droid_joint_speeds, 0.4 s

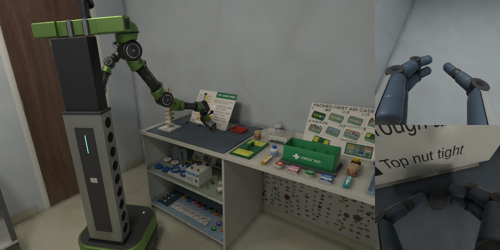R joints 46 25 51 40 -59 62, 548 -632 819, 24 -40 -88, -69 -71 13, 35, tips 0 -26 129, 12 26 131, -12 26 130. L joints -26 11 139 49 -30 47, 533 2 1527, 81 -6 58, -22 -95 21, 20, tips 0 19 145, 12 -18 146, -12 -18 147. Torso joints 725. Base. Camera -1355 -899 1507, 92 23 -32, 22 -97 -6

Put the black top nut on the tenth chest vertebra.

[0.00, 0.00, 0.00, 0.00, 0.00, 0.00, 0.83, 0.000, -0.002, 0.000, 0.000, 0.002, 0.000, 0.000, 0.000, 0.000, 0.00, 0.00, 0.00, 0.00, 0.00, 0.00, 0.85, 0.000, 0.000, 0.000, 0.000, 0.000, 0.000, 0.000, 0.000, 0.000, 0.000, 0.000, 0.000, 0.000]
